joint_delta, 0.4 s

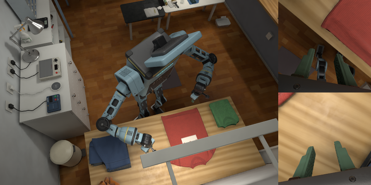R joints 34 70 -38 112 66 -79 23, 394 -405 923, 18 4 -98, 18 -98 0, 40. L joints 57 42 -68 122 56 -98 71, 354 172 920, 9 1 -100, 0 -100 -1, 40. Torso joints 516. Base. Camera 529 -618 2414, -33 29 -90, 66 75 -1

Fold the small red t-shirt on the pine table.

R499501500501500501501500 B495452544
